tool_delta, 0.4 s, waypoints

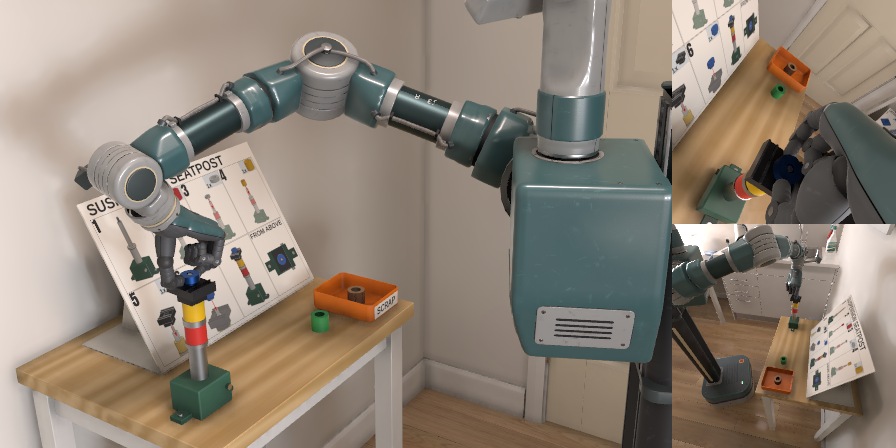R -224 507 1105, -1 100 2, 59 -1 81, 12, tips 15 28 107, 17 66 109, 6 45 63, -10 43 56, -22 42 51. Base. Camera 1469, -1 36 93, 100 3 0

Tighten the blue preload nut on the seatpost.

R499500499501499506506t500495500i500504499m500499500r500500500l501500500 B500500500
